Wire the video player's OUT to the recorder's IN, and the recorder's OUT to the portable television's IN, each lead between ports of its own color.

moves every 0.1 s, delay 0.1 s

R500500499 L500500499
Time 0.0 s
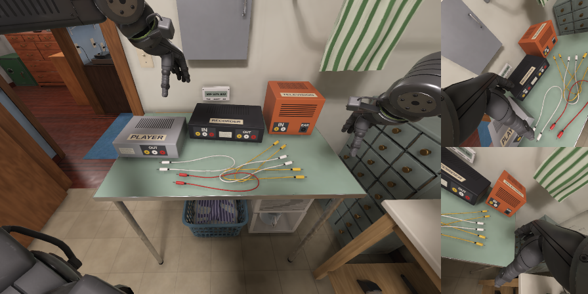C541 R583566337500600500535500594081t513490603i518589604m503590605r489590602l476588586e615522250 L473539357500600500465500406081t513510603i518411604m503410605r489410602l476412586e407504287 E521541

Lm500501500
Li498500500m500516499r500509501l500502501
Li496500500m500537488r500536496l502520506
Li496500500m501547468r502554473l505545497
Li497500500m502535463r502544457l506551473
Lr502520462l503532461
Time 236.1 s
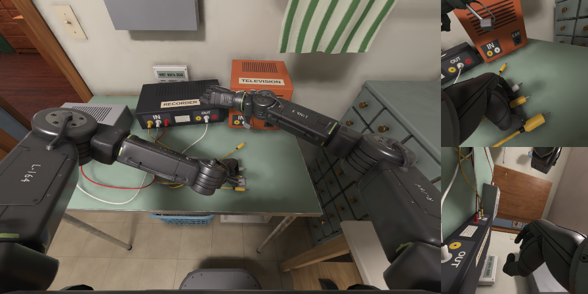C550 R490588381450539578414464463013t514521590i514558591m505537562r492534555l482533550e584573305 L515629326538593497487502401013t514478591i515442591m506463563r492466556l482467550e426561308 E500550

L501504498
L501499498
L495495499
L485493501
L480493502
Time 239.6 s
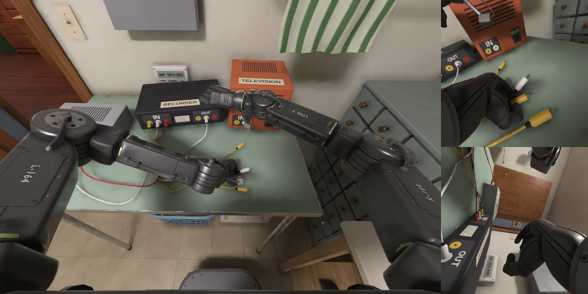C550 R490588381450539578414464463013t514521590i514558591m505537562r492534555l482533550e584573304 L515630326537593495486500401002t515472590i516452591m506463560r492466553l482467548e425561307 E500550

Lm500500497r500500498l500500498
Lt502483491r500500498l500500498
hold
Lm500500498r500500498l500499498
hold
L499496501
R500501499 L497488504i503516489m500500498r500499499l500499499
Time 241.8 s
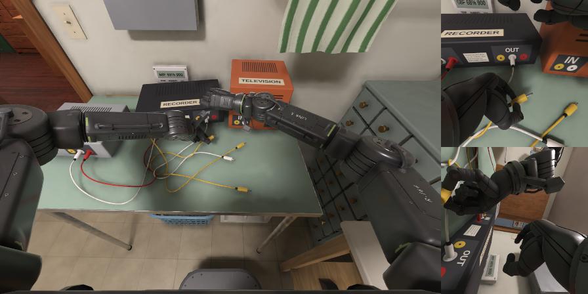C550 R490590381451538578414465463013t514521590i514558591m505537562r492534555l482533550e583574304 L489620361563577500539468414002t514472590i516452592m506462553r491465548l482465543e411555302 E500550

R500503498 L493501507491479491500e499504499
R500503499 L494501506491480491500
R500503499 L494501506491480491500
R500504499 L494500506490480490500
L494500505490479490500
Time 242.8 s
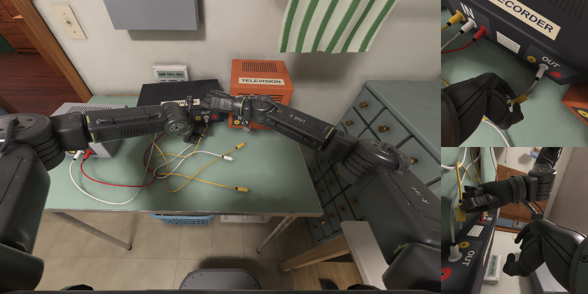C550 R490592381451539578414465463013t514521590i514558591m505537562r492534555l482533550e583576304 L485620368576561522564435459002t514472590i516452592m506462553r491465548l482465543e411559301 E500550

R500504498 L497501503490479491500
R500504499 L497502503490479491500
R500503499 L497501503490480491500
R500503499 L497501503491480491500
R500503499 L498501503491480490500
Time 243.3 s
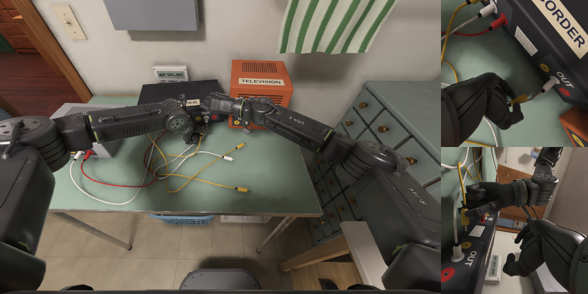C550 R490594381451539578414465463013t514521590i514558591m505537562r492534555l482533550e582577303 L483620370575555537563423488002t514472590i516452592m506462553r491465548l482465543e412561302 E500550

R500503499 L497502507492482491500
R500503499 L494503516493486494500e509503504
L493504522496491496500e512501506
R500502499 L493505523
L495504518
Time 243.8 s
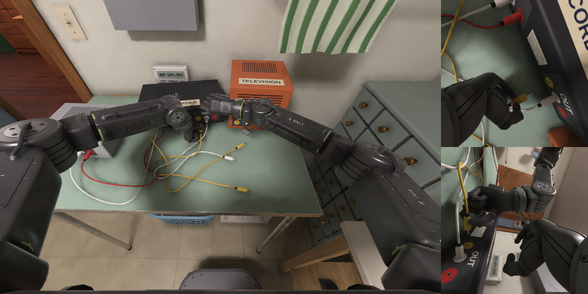C550 R490595381451539578414465463013t514521590i514558591m505537562r492534555l482533550e582578303 L481621375571552548554417510002t514472590i516452592m506462553r491465548l482465543e415563303 E500550

hold
hold
hold
hold
L499500502499500500500t503482490i504517489r500499499
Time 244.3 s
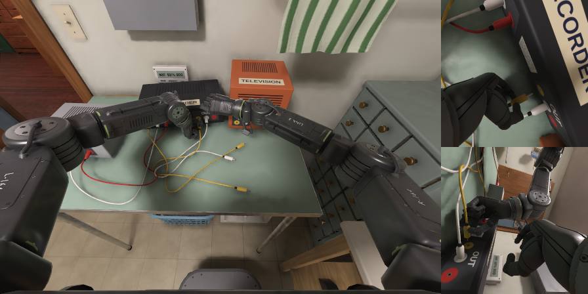C550 R490595381451539578414465463013t514521590i514558591m505537562r492534555l482533550e582578303 L480622380571552549553416511002t514472590i516452592m506462553r491465548l482465543e417563304 E500550

L498499505
L498499509498500500500
L498499511t502482489i504518487
L498500512
L498500512
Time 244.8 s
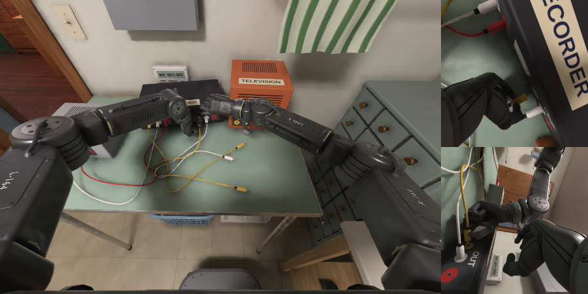C550 R490595381451539578414465463013t514521590i514558591m505537562r492534555l482533550e582578303 L479622383571553547553416513002t514472590i515453592m506462553r491464547l482465543e419563305 E500550

L499500508
L499501505501499500500
hold
R500501499
hold
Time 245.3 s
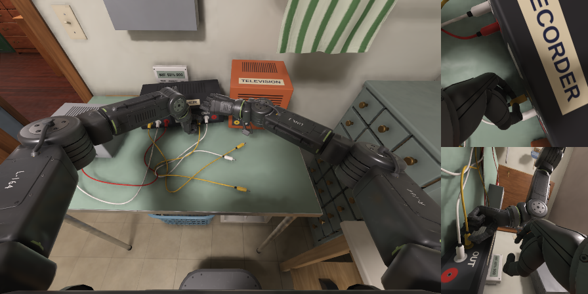C550 R490595381451538578414465463013t514521590i514558591m505537562r492534555l482533550e582578303 L479622386570552548553416513001t513471590i516452592m506462553r491464547l482465543e422564306 E500550

hold
L499500503499501500500t504480487i504520485
L499499505497501500500i505520485
L499499507t505479487
L499499508
L499499508
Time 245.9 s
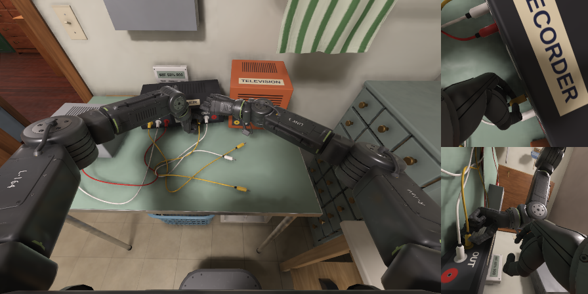C550 R490595381451538578414465463013t514521590i514558591m505537562r492534555l482533550e582578303 L479621387571553546553417514001t513471590i515452592m506462553r491464547l482465543e423564307 E500550

L499499508
L499499508
L499499510
L499499509
hold
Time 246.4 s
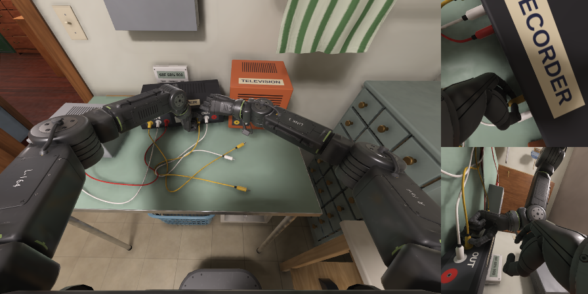C550 R490595381451538578414465463013t514521590i514558591m505537562r492534555l482533550e582578304 L478621389571554546553417515001t511470590i515452592m506462553r491464547l482465543e425564308 E500550

hold
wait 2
L500499503t504490495i503512493
L500499500t501500500i500501500
L500499499t500501500i500499500
L501500498t500502500i500499500
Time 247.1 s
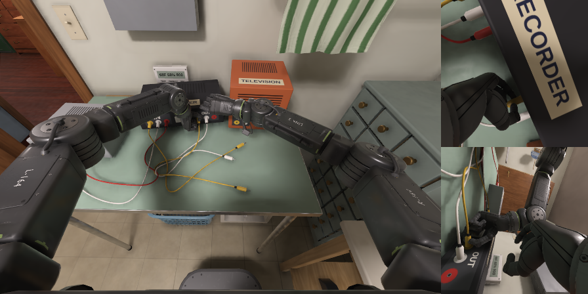C550 R490595381451538578414465463013t514521590i514558591m505537562r492534555l482533550e582578304 L478621389571554546553417515001t510471589i515451593m506462553r491464547l482465543e426564307 E500550

Lt500502500i500499499
Lt500503500i500498499
L501500497t501508501i499492499m500501503r500500502l500500502
R500500499 L500499497t503506501i499492499m500500505r500501503l500501503
R499497499499500500500 L494495493t503503501i499495500m500500505r500501506l500502505
